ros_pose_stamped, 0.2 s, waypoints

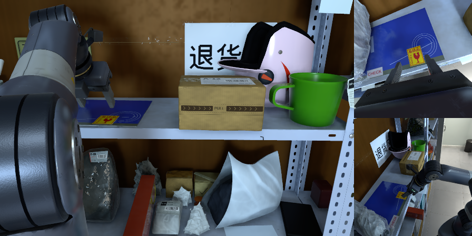R 290 334 1363, 48 43 -77, 67 -74 0, 63. Camera 1 -269 1541, 64 70 -33, 73 -68 -1
pose: {position: {x: 0.2898, y: 0.3339, z: 1.3629}, orientation: {x: -0.877, y: -0.339, z: -0.319, w: 0.123}}
gripper: {position: 0.0630}

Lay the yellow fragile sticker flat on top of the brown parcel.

pose: {position: {x: 0.3084, y: 0.3448, z: 1.3455}, orientation: {x: -0.876, y: -0.338, z: -0.320, w: 0.123}}
